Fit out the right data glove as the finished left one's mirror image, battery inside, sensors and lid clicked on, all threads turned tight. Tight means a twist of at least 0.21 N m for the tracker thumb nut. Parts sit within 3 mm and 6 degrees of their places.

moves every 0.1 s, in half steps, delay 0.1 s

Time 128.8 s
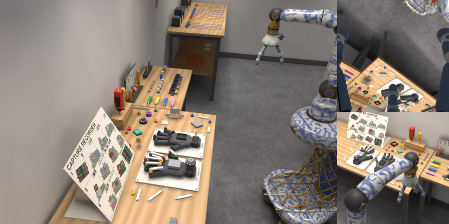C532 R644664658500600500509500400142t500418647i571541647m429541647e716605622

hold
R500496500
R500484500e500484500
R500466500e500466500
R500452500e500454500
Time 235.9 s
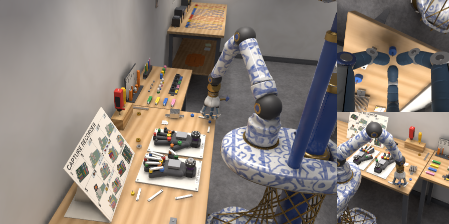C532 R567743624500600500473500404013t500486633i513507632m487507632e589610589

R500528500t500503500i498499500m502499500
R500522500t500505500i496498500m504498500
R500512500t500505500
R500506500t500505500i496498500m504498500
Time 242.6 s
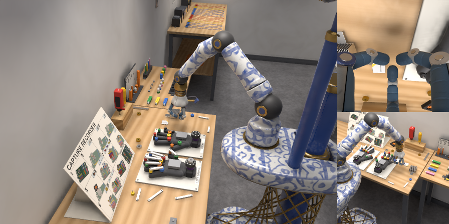C532 R522734611500600499443499418013t500485632i512507632m487507632e563611575

R565516590500516500500
R562516588502516500500
R558516582502516500500
R546512565502514498500
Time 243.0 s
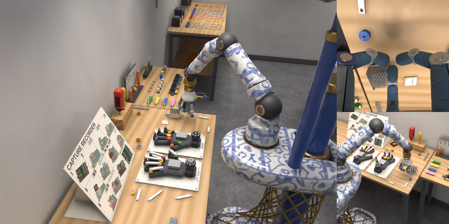C532 R535737630500600499434499425013t500485632i512507632m487507632e570617586

R531506545
R517504522500504500500
hold
hold
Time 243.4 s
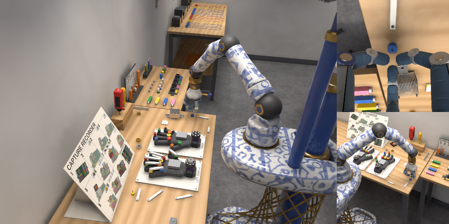C532 R542739640500600499429500430013t500485632i512507632m487507632e573621591

hold
hold
R500506500
R500514500
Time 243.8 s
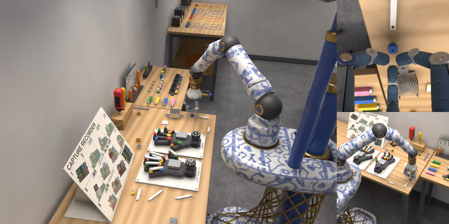C532 R542739640500600499429499430013t500485632i512507632m487507632e573621591

R498520500
R498520500
R500524500
R500528498t500503500i498499500m502499500
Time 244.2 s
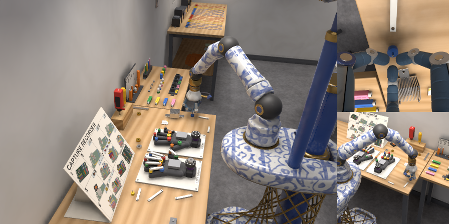C532 R542743640500600499429499430013t500485632i512507632m487507632e573623592

R500522498t500505500i496498500m504498500
R500512500
R502506500t500504500i496498500m504498500
Rt500504500i496497500m504498500
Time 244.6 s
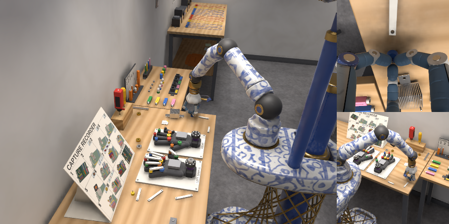C532 R542747640500600499429499430006t500490632i509506633m490506632e572626593

Rt500504500i496497500m504498500
R500500500t500499500i499500500m501500500
Rt500504496i493496494m507496494
Rt500510492i486492487m514492488
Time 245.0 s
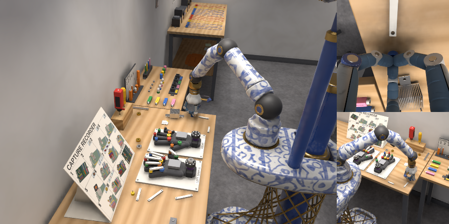C532 R542748640500600499429499430001t500492633i507504634m492504633e572626593

R498498498t500514489i482490482m517490483
R494484488t500513491i483491484
R485472474t500512491
R471468447
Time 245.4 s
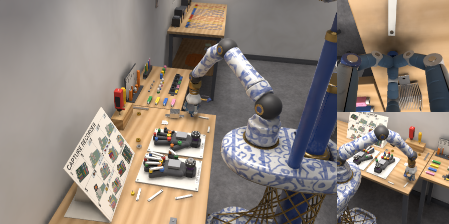C532 R541747639500600499429499430000t500493631i506504632m493504632e572625593

R458470421500502500500e469456447
R449470405
R447472403500502500500
R449472403
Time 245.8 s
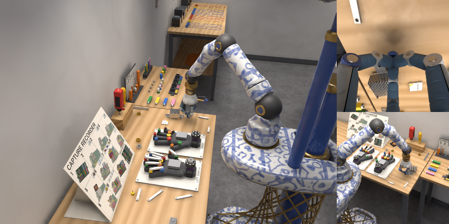C532 R534740625500600500428500431000t500493631i506504632m493504632e566616583

R447472403500502500500
R447472401
R447472401498502498500
R449472405498502498500
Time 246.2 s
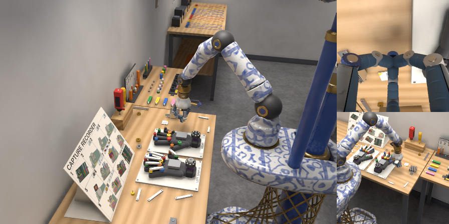C532 R523735604500600501427500432000t500493631i506504632m493504632e561609570

R454476413498502500500
R466490437
R479502461
R490506482
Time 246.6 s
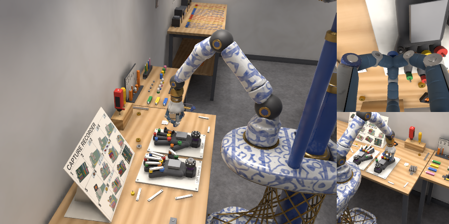C532 R514730587500600500426500432000t500493631i506504632m493504632e558605559

R498502494500502500500
R500500500
hold
R500502502
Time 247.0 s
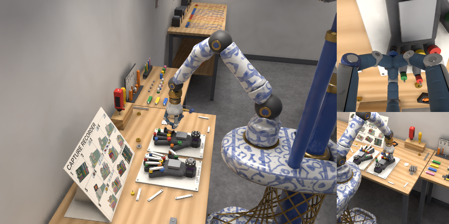C532 R513731584500600500426500433000t500493631i506504632m493504632e556606558

R500510500
R500516500
R500518500
R500516500
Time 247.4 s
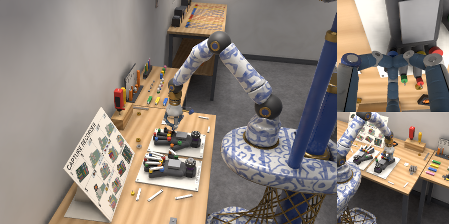C532 R513734584500600500426500433000t500493631i506504632m493504632e556607558

R500516500
R500518500
R500520500
R502524500
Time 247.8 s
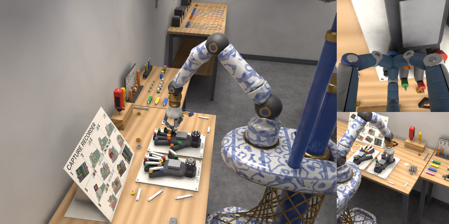C532 R513736584500600500426500433000t500493631i506504632m493504631e554609559

R500524500
R500522500
hold
hold
R500508500t500506496i491494493m509494493
